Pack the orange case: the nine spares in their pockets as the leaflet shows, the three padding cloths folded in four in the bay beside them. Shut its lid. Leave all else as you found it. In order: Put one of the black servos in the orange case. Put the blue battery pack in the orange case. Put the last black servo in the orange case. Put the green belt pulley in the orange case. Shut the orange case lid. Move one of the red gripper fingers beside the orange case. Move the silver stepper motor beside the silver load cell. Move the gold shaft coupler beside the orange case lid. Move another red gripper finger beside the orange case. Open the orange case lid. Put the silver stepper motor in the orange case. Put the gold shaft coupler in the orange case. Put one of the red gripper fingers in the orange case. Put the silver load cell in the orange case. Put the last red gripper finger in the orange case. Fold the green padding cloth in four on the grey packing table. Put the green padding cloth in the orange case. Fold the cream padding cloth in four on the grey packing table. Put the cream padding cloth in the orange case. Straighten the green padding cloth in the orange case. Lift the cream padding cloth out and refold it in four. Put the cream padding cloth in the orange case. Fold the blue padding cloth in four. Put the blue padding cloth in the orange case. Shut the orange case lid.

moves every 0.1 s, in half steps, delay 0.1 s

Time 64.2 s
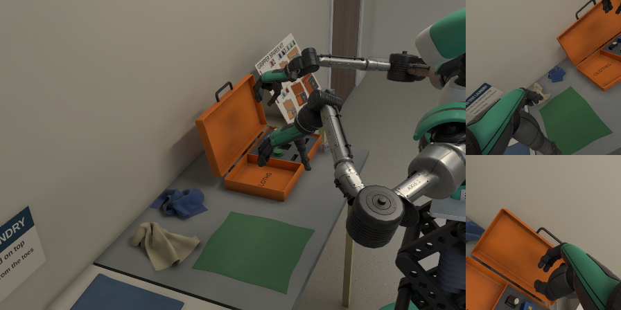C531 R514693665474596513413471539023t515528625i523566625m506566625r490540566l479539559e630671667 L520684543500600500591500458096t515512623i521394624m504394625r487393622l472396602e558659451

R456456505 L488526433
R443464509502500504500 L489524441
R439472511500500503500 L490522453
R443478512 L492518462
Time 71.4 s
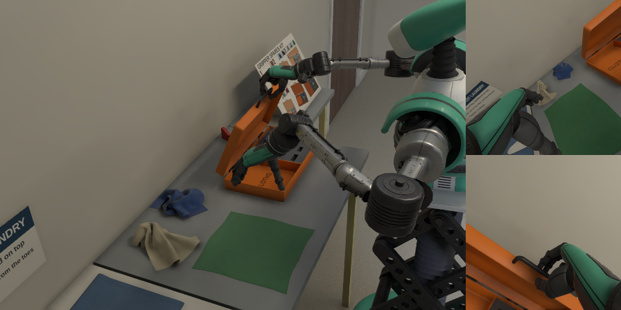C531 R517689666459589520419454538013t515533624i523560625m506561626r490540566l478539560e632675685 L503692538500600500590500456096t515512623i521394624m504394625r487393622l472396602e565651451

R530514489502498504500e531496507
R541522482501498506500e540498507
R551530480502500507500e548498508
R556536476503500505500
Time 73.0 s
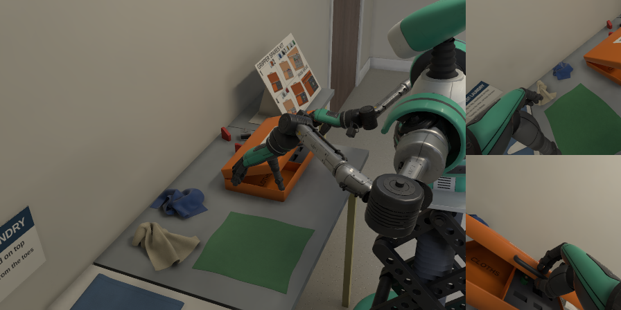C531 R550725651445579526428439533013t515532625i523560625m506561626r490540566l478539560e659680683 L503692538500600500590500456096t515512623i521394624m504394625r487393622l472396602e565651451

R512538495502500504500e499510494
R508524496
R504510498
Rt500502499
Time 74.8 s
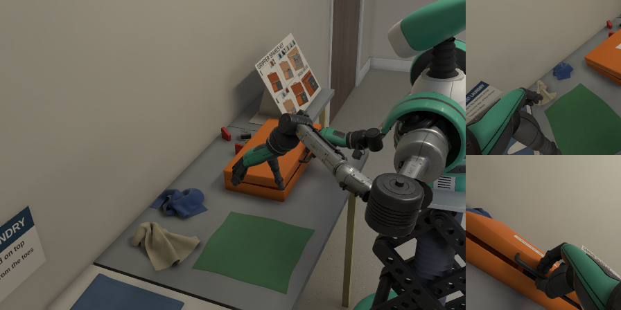C531 R554740649441576528431435532013t515532624i523560625m506561626r490540566l478539560e659687680 L503692538500600500590500456096t515512623i521394624m504394625r487393622l472396602e565651451

R503518497t500503499
R503514500
R502510501t500501500
Rt500499500
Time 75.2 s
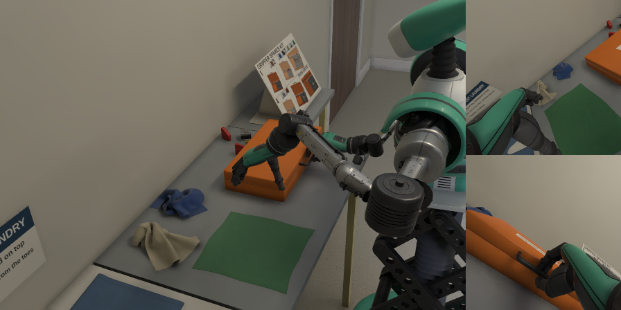C531 R555744648440575528432434532011t515535624i523560625m506561626r490540566l478539560e659689679 L503692538500600500590500456096t515512623i521394624m504394625r487393622l472396602e565651451

hold
Rt500499500
Rt500499500
R500498500502500501500
hold
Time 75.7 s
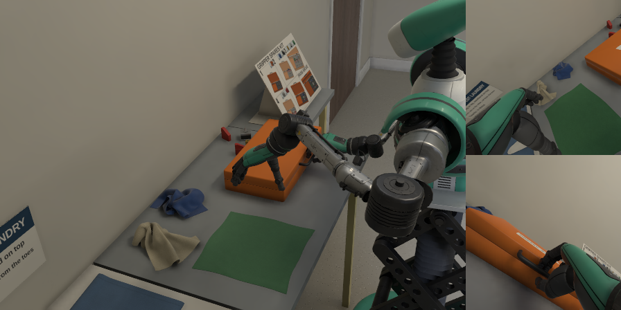C531 R555745649440575528432434532012t515533624i523560625m506561626r490540566l478539560e659689678 L503693538500600500590500456096t515512623i521394624m504394625r487393622l472396602e565651451

R500500500
hold
Rt500496500i500504500m500504499
Rm500504500
Rm500504500
Rm500504501
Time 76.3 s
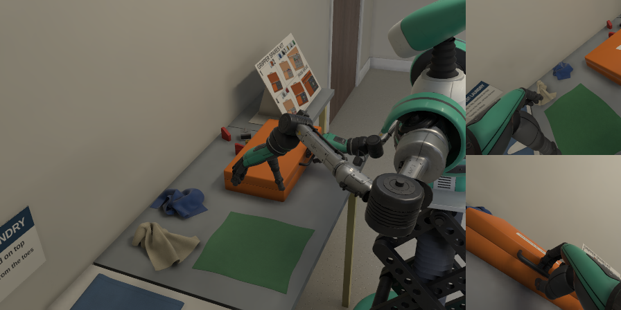C531 R555745649440575529432434531017t515531624i523563625m506562624r490540566l478539560e659690678 L503692538500600500590500456096t515512623i521394624m504394625r487393622l472396602e565651451

hold
Rm500503501
Rm500503501
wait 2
R501496498
R505492497
R511484496498500499500
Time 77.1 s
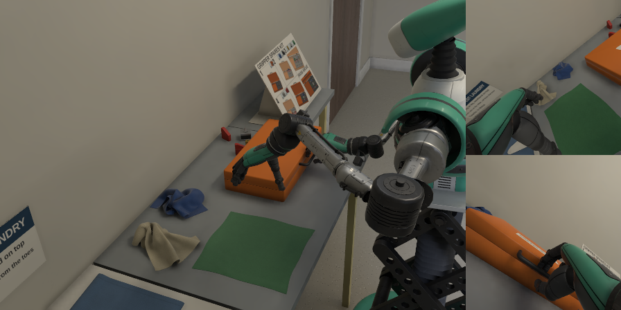C531 R555744648440575529432433531021t515529624i524564625m506566626r490540566l478539560e659690678 L503692538500600500590500456096t515512623i521394624m504394625r487393622l472396602e565651451

R515474494498502496500t500496500i500504500m500502499
R511462499496504492500t500495500i500505500m500503499
R505454504492506488500
R494448513488510483500
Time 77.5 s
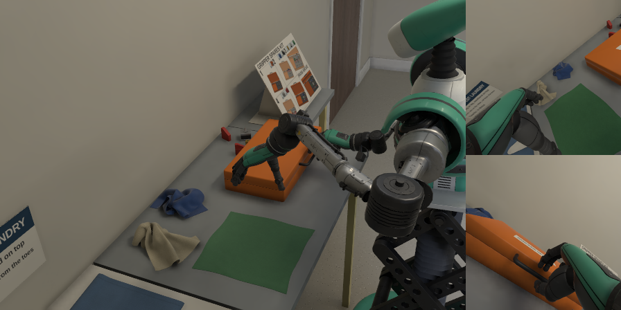C531 R557740648442577529431436533026t515526624i524567625m506568625r490540566l478539560e661687680 L503692538500600500590500456096t515512623i521394624m504394625r487393622l472396602e565651451

R483444520486512476500
R477440525486514473500
R473440527483516473500e466478516
R475448531483518476500
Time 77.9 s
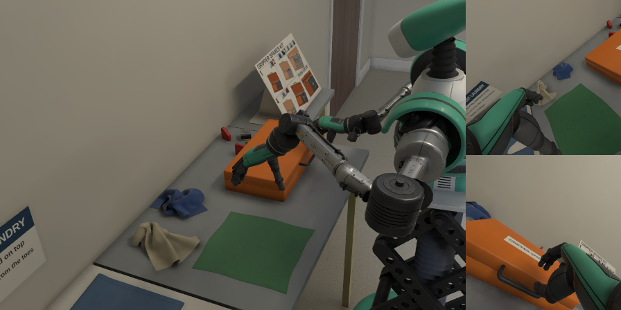C531 R555729652457587525426450544030t515524624i524569625m506569625r490540566l478539560e659681682 L503692538500600500590500456096t515512623i521394624m504394625r487393622l472396602e565651451

R475458536484520479500
R476472542486526483500
R475482549486530486500
R475490555486532491500
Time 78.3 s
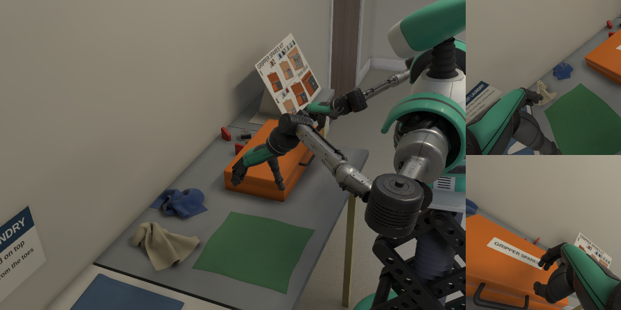C531 R551721659473594520427467560030t515524624i524569625m506569625r490540566l478539560e651680684 L503692538500600500590500456096t515512623i521394624m504394625r487393622l472396602e565651451

R476492558488534493500
R476494558489534494500
R476494558489534494500
R477496559489534494500
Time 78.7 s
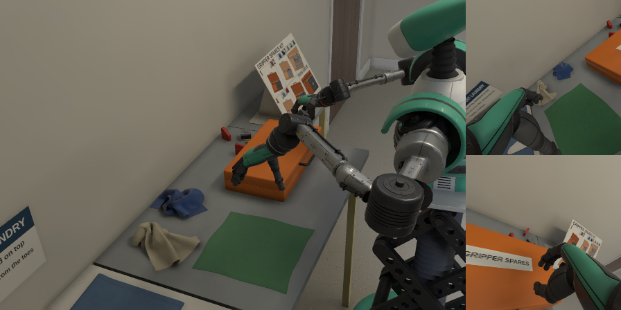C531 R546719670483597516442477578030t515524624i524569625m506569625r490540566l478539560e644682684 L503692538500600500590500456096t515512623i521394624m504394625r487393622l472396602e565651451

R476494561489536494500
R474496559489534494500e457502493
R474494559491534495500
R476494558491534495500
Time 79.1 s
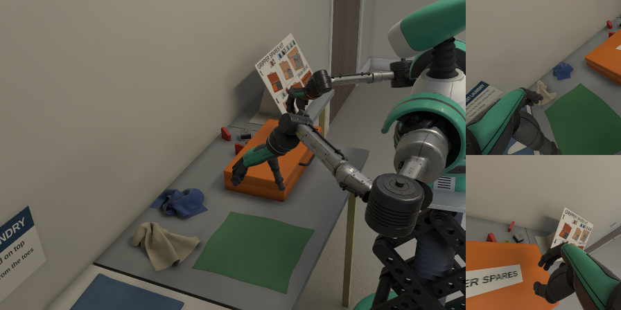C531 R542719682491599512462486591030t515524624i524569625m506569625r490540566l478539560e636683682 L503692538500600500590500456096t515512623i521394624m504394625r487393622l472396602e565651451

R477494559489536494500
R477496559489534494500
R477496559489534494500
R478496555491530495500
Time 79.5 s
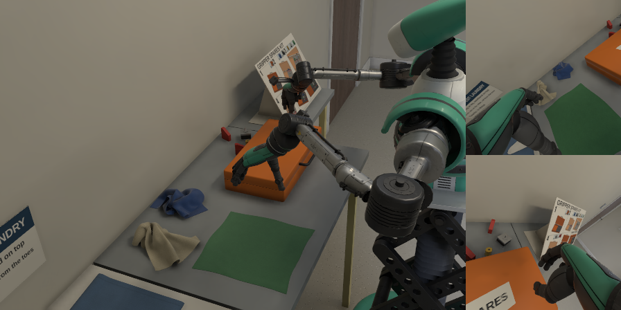C531 R537718694498600506484494599030t515524624i524569625m506569625r490540566l478539560e626683680 L503693538500600500590500456096t515512623i521394624m504394625r487393622l472396602e565651451

R480496546493526496500
R486496533496520499500
R493498521498514499500
R498498512498506499500
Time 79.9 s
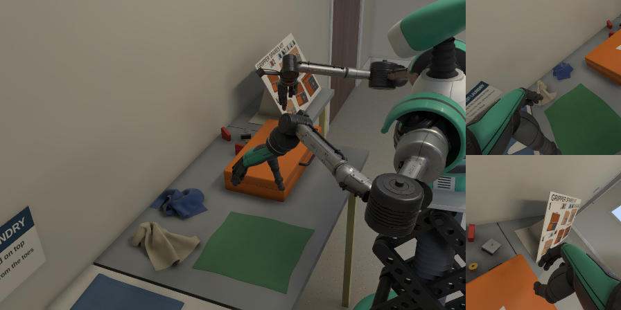C531 R533718703501600500503500600030t515524624i524569625m506569625r490540566l478539560e617682677 L503693538500600500590500456096t515512623i521394624m504394625r487393622l472396602e565651451

hold
hold
hold
B502500505
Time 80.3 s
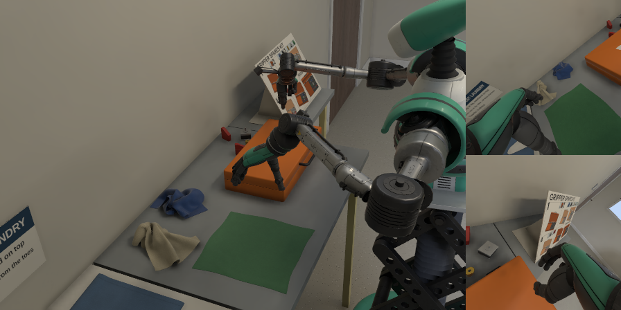C531 R533717704502600499506501600030t515524624i524569625m506569625r490540566l478539560e616681676 L503692538500600500590500456096t515512623i521394624m504394625r487393622l472396602e565651451

B509499519
R498500499 B519499537
B527499552
B530499559
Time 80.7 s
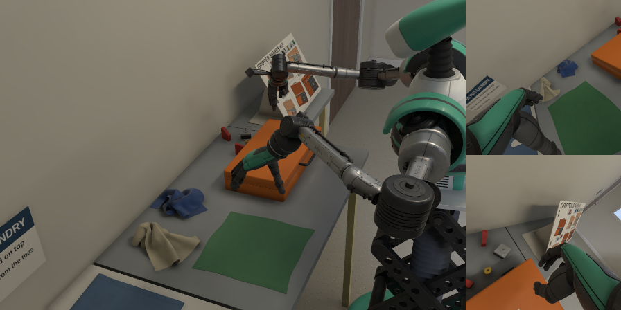C531 R520717699501600499499501600030t515524624i524569625m506569625r490540566l478539560e607681677 L502692531499600500593501462096t515512623i521394624m504394625r487393622l472396602e567651450

B529499558
B524499548
B515499530
hold
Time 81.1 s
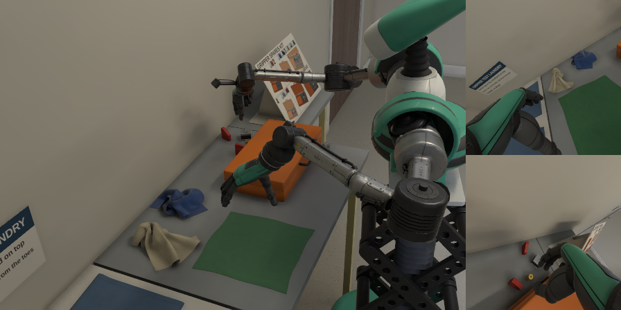C531 R490718686502600499484501599030t515524624i524569625m506569625r490540566l478539560e579681677 L496693518500600500597500476096t515512623i521394624m504394625r487393622l472396602e575651446

hold
hold
hold
hold
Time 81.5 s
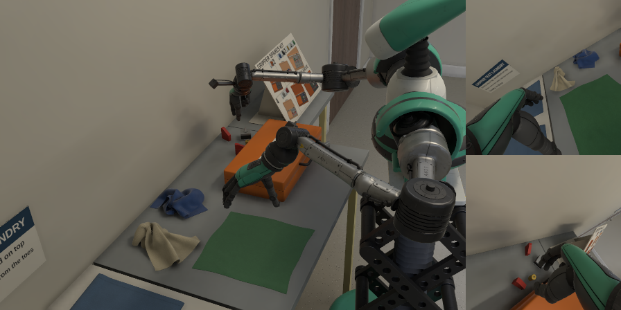C531 R490717685502600499483501599030t515524624i524569625m506569625r490540566l478539560e576681677 L498692517499600500597501477096t515512623i521394624m504394625r487393622l472396602e576651446

hold
hold
hold
hold
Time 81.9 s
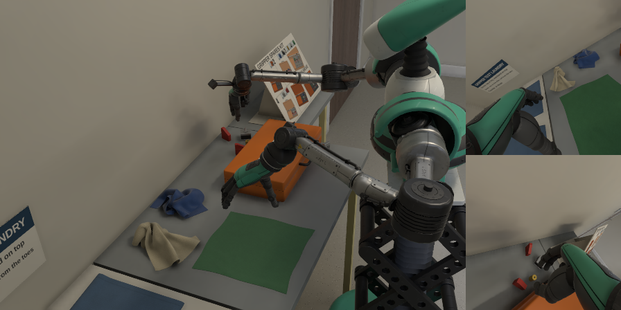C531 R489717685502600499483501599030t515524624i524569625m506569625r490540566l478539560e576681677 L497693517500600500597500477096t515512623i521394624m504394625r487393622l472396602e576651446

R500510500e500522493 L500510500e500506500
R498528501e496554485 L497526500e498518501
R500548500e494582479 L498544501e498528501
R500558500e493590478 L500556500500500497500e498532501
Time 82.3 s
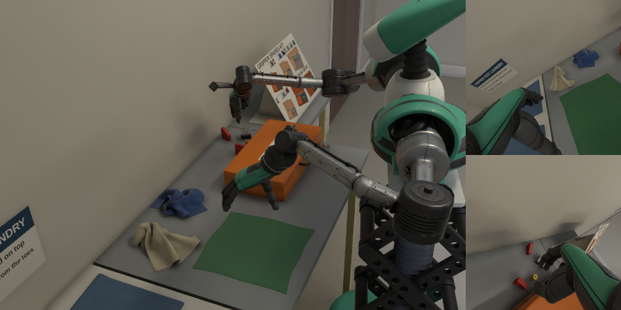C531 R489721686502600499483501599030t515524624i524569625m506569625r490540566l478539560e576686676 L497696517499600500597500477096t515512623i521394624m504394625r487393622l472396602e576652446

R500554500e494582482 L500552500e500528500
R500546500502500499500e493574485 L500546500e501526502
R500540500e491572485 L502542499e501524502
R501540502e491572485 L502540499e504522502
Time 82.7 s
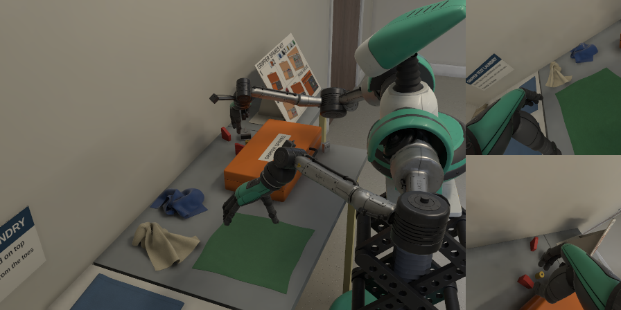C531 R489732685503600499483501599030t515524624i524569625m506569625r490540566l478539560e575703672 L497707517501600500597499477096t515512623i521394624m504394625r487393622l472396602e576658446

R500534500e489572483 L500534500e505518504
R501520502e488568481 L501522502e508512504
R502504499500500503500e489546479 L502506499500500503500
hold
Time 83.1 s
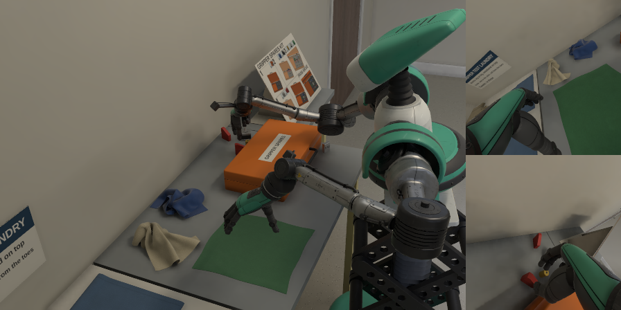C531 R489738686502600500483501598030t515524624i524569625m506569625r490540566l478539560e572717668 L497713517500600500597500477096t515512623i521394624m504394625r487393622l472396602e577662447

hold
L503502500
hold
hold
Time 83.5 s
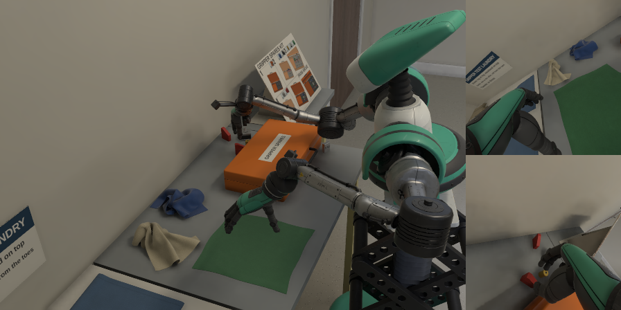C531 R489737685501600499483501599030t515524624i524569625m506569625r490540566l478539560e572720667 L497712517499600500597501477096t515512623i521394624m504394625r487393622l472396602e578661447

Re501490514
R500500500e506472534
Re507458545
R500498500e508452547
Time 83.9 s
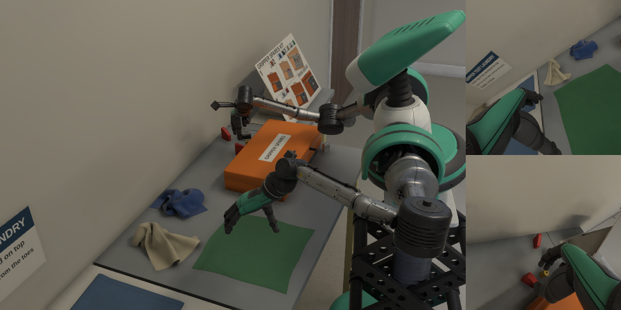C531 R489737685501600500483500599030t515524624i524569625m506569625r490540566l478539560e573717670 L497712517499600500597501477096t515512623i521394624m504394625r487393622l472396602e578661447

Re506452544
Re505450539
Re504448535
Re502452529
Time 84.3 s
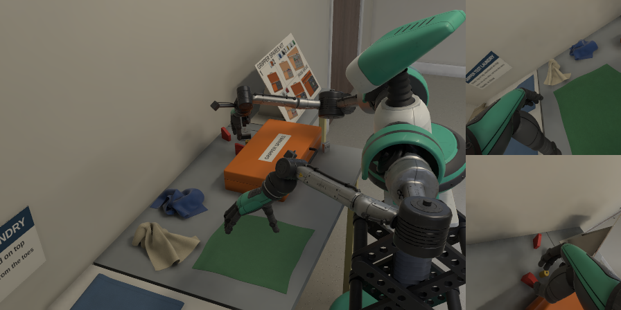C531 R489737685501600500483500599030t515524624i524569625m506569625r490540566l478539560e574708679 L497712517499600500597501477096t515512623i521394624m504394625r487393622l472396602e578661447

hold
hold
hold
hold
R502502499
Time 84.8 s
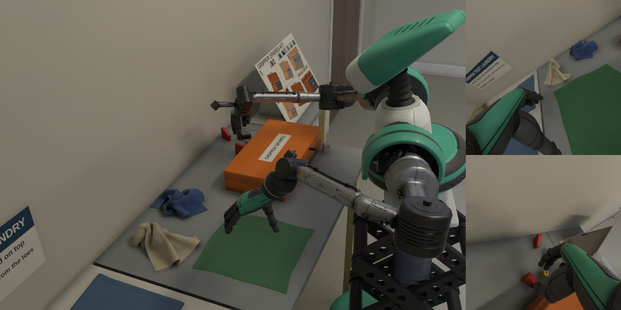C531 R489737686501600499483501599030t515524624i524569625m506569625r490540566l478539560e575702682 L497712517499600500597501477096t515512623i521394624m504394625r487393622l472396602e578661447

R502506499
R501510502
R501512502502500499500
R501514502
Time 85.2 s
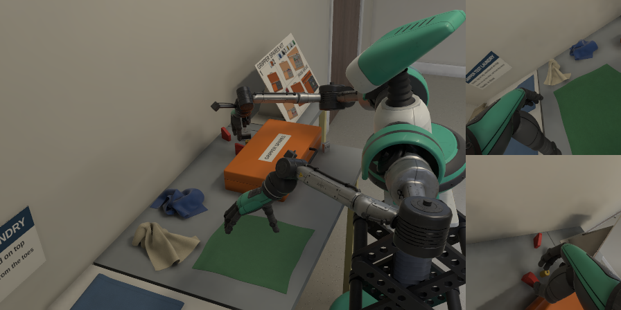C531 R489739686501600499483501599030t515524624i524569625m506569625r490540566l478539560e575702682 L497712517499600500597501477096t515512623i521394624m504394625r487393622l472396602e578661447

R502514499
R502512499
R500512500
R500512500
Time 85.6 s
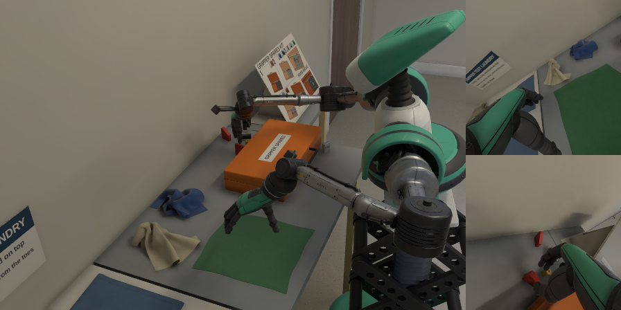C531 R490741686502600500483500599030t515524624i524569625m506569625r490540566l478539560e575703682 L497712517499600500597501477096t515512623i521394624m504394625r487393622l472396602e578661447

R500512500
R500510500
R500512500
R502512499500500497500
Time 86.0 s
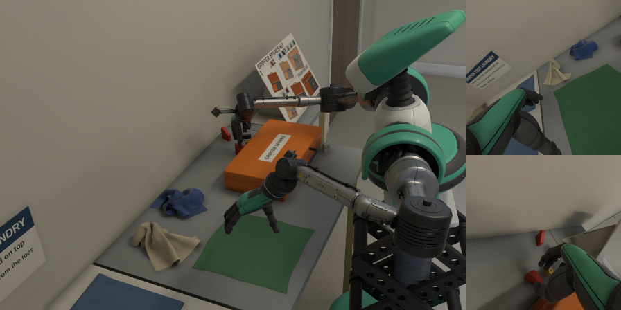C531 R489744686502600500483500599030t515524624i524569625m506569625r490540566l478539560e575704682 L497712517499600500597501477096t515512623i521394624m504394625r487393622l472396602e578661447

R503512500
R501510502
R501512502
R500512500
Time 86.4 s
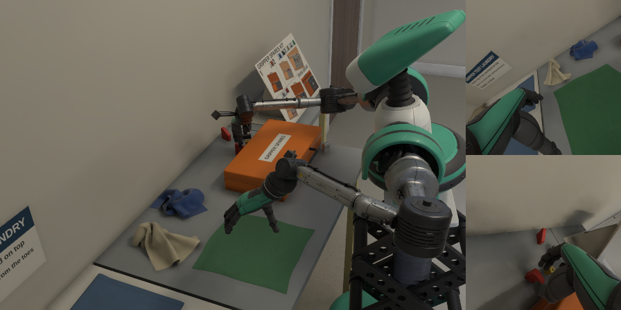C531 R490746686503600500483500599030t515524624i524569625m506569625r490540566l478539560e575705681 L497712517499600500597501477096t515512623i521394624m504394625r487393622l472396602e578661447

R502512499
R500512500
R500512500
R500512500
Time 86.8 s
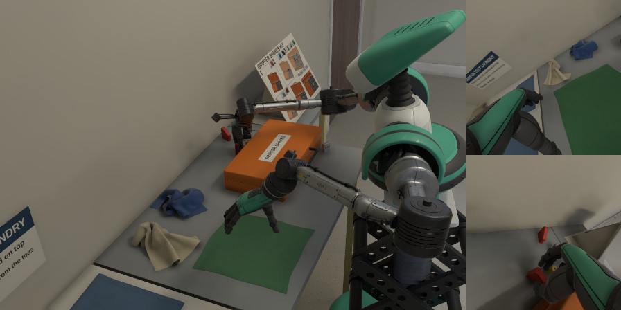C531 R490749686503600500483500599030t515524624i524569625m506569625r490540566l478539560e576706681 L497712517499600500597501477096t515512623i521394624m504394625r487393622l472396602e578661447

R502512499502500499500
R503510500
hold
R501502502
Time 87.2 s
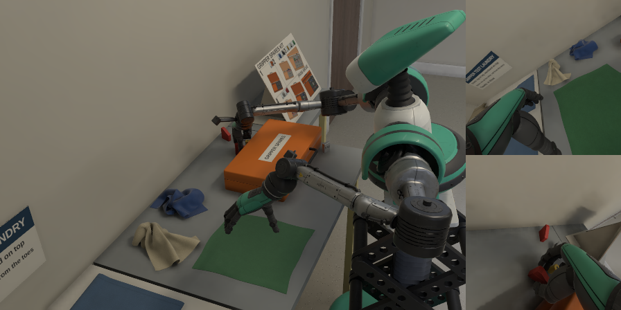C531 R490751686504600501483500599030t515524624i524569625m506569625r490540566l478539560e576707681 L497712517499600500597501477096t515512623i521394624m504394625r487393622l472396602e578661447

R500500500
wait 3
Rt500503500i500498500m500498500
Rt500505500i500496500m500496500
Ri500496500
Rt500504500i500496500m500496500
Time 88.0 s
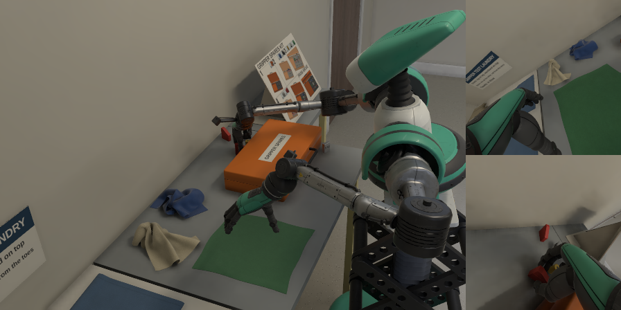C531 R490751686504600501483500599024t515528624i524567625m506567625r490540566l478539560e576707681 L497712517499600500597501477096t515512623i521394624m504394625r487393622l472396602e578661447

Rt500503500i500496500m500496500
Rt500503500i500496500m500496500
Rt500503500i500496500m500496500
Rt500503500i500496500m500496500
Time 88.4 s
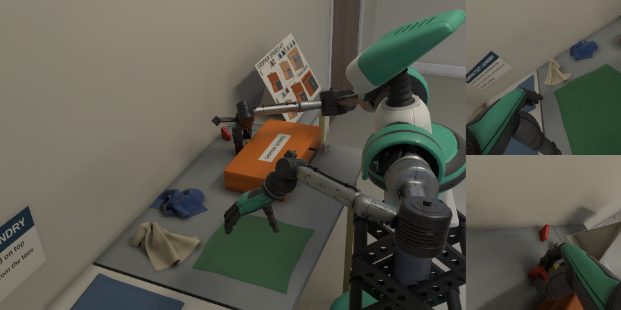C531 R490751686504600501483500599016t515531624i524562625m506562625r490540566l478539560e576707681 L497712517499600500597501477096t515512623i521394624m504394625r487393622l472396602e578661447

Rt500503500i500496500m500496500
Rt500501500i500495500m500496500
Ri500499500m500500499
Rt501507498i499498499m500498499r500500498l501500499
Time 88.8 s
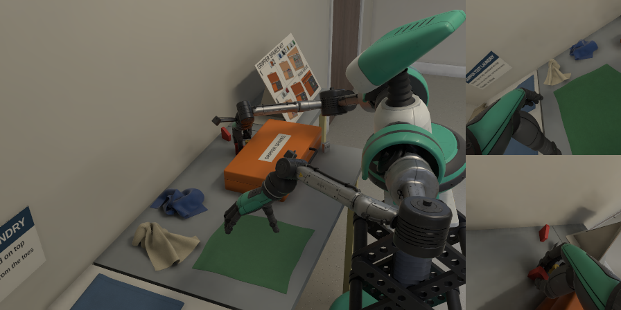C531 R490751686504600501483500599012t515532625i524558626m506559625r490540566l478539560e576707681 L497712517499600500597501477096t515512623i521394624m504394625r487393622l472396602e578661447

Rt501513496i499496498m500496498r500500497l501500497
Rt501515495i499494498m500494498
Ri499493498r500500497l501500497
Rt501513496m499493497r500500497l501500497
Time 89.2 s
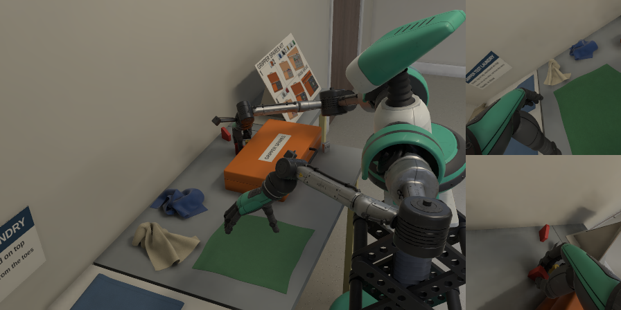C531 R490751686504600501483500599010t515534624i524559625m507559625r490540564l479539557e576707681 L497713517499600500597501477096t515512623i521394624m504394625r487393622l472396602e578661447

Ri499493497
Rr500500497l500500498
Rr500501497l500500498
hold
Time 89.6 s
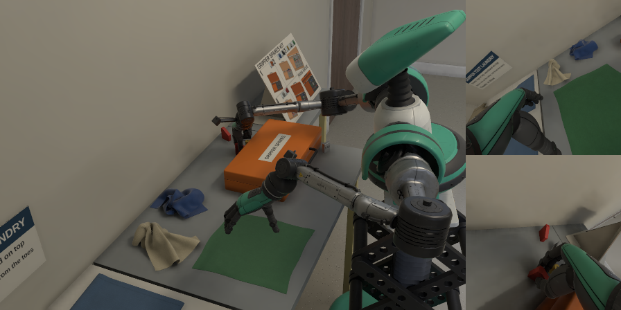C531 R490751686504600501483500599009t515534624i524558625m506559625r490540560l479540554e576707681 L497712517499600500597501477096t515512623i521394624m504394625r487393622l472396602e578661447

Rr500501497l500501498
hold
R500494500
R500486500r500501499l500501499e499490506
R500472500
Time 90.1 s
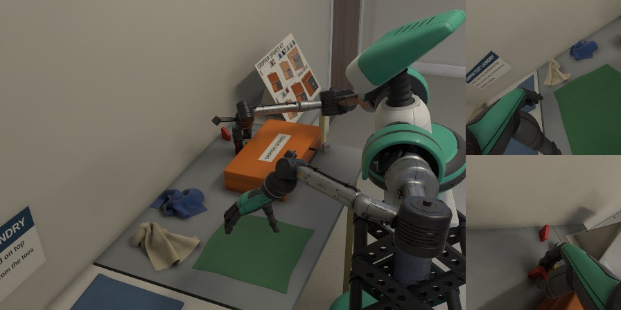C531 R490751686504600501483500599009t515534624i524558625m506559625r490541557l478541552e576707681 L497713517499600500597501477096t515512623i521394624m504394625r487393622l472396602e578661447

R502460499
R502444499r500501499l500501499
R503434500
R500430497
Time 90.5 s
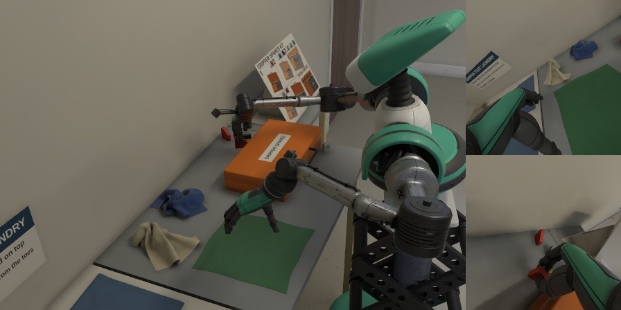C531 R490742686503600501483500599009t515534624i524558625m506559625r490542556l478542551e575704682 L497712517499600500597501477096t515512623i521394624m504394625r487393622l472396602e578661447

R502434493
R506446478
R508458461500502500500
R508472438500504500500e482468499
